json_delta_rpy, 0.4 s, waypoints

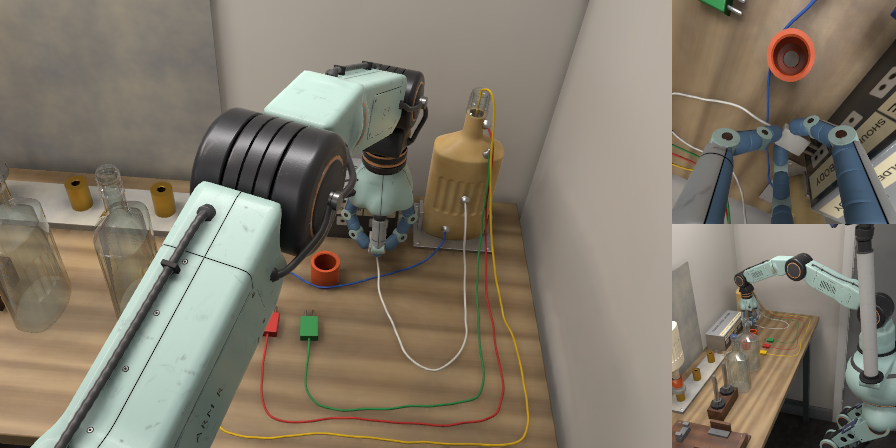R 636 -40 44, -7 -4 -100, 96 25 -8, 16, tips 0 -11 142, 17 5 144, -17 5 144. Base. Camera -41 -185 776, 67 21 -71, 33 -94 3

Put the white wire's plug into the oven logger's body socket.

{"arm": {"position": {"x": 4.6, "y": 0.8, "z": 1.2}, "rotation": {"roll": 0.0, "pitch": -0.1, "yaw": 0.0}, "grip": 0.01, "thumb": {"thumb_x": 0.0, "thumb_y": 13.8, "thumb_z": -8.2}, "index": {"index_x": -27.9, "index_y": -11.0, "index_z": -17.3}, "middle": {"middle_x": 28.0, "middle_y": -11.0, "middle_z": -17.5}}, "base": {"forward": 0.1, "left": 0.0, "turn_left": 0.0}}
